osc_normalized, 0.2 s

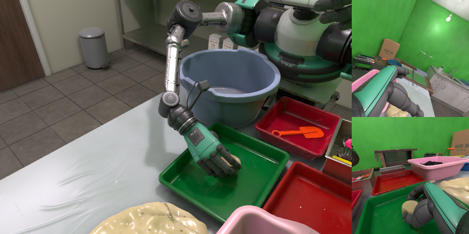R 607 83 797, -45 55 -70, 59 78 22, 35, tips 16 20 124, 21 69 126, 4 71 126, -13 65 122, -27 66 109. L 623 167 1216, 54 -76 -36, -84 -51 -17, 96, tips 15 12 123, 21 -106 124, 4 -106 125, -13 -107 122, -28 -104 102. Camera 1040 305 1304, -57 -55 -61, -69 72 -1

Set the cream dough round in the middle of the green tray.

[0.002, 0.001, -0.074, 0.000, 0.000, 0.000, 0.36, 0.000, 0.000, 0.000, 0.000, 0.000, 0.000, 0.000, 0.000, 0.000, 0.000, 0.000, 0.000, 0.000, 0.000, 0.000, 0.000, 0.000, 0.000, 0.000, 0.000, 0.000, -1.00, 0.000, 0.000, 0.000, 0.000, 0.000, 0.000, 0.000, 0.000, 0.000, 0.000, 0.000, 0.000, 0.000, 0.000, 0.000]
